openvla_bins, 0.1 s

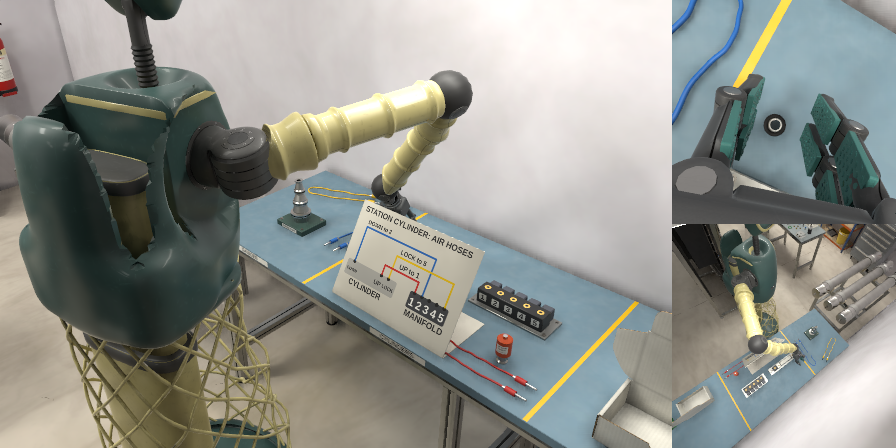R 233 -5 2041, 35 48 81, 82 25 -51, 46. Base. Camera 1099, -3 -86 -50

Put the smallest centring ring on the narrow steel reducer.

129 131 130 128 128 128 105 128 128 128
